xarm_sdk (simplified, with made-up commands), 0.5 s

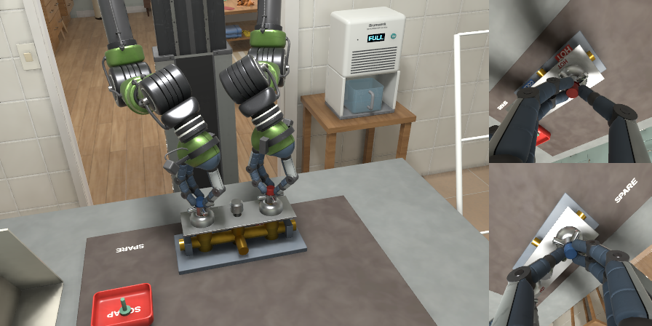R 576 -75 155, -4 -5 -100, -71 -70 6, 8, tips 0 -15 144, 12 11 145, -12 9 145. L 573 74 154, -4 -5 -100, 71 70 -7, 7, tips 0 18 144, 12 -4 144, -12 -9 145. Base. Camera 1346 -132 693, -84 17 -51, 22 98 -4
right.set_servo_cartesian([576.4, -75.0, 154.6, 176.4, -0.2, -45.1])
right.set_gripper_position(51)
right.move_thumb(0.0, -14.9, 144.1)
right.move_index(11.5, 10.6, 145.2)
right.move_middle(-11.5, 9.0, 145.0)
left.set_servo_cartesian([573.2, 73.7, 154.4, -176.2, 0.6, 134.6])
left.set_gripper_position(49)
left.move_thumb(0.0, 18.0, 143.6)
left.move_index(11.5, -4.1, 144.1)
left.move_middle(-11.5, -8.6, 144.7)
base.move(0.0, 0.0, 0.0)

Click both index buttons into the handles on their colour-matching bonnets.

right.set_servo_cartesian([577.1, -75.7, 158.4, 176.0, 0.1, -45.1])
right.set_gripper_position(0)
right.move_thumb(0.0, 4.3, 135.6)
right.move_index(11.5, -4.8, 138.6)
right.move_middle(-11.5, -7.1, 137.7)
left.set_servo_cartesian([574.1, 73.9, 157.6, -175.9, 0.2, 134.6])
left.set_gripper_position(0)
left.move_thumb(0.0, 0.2, 136.6)
left.move_index(11.5, 8.3, 138.1)
left.move_middle(-11.5, 7.9, 136.9)
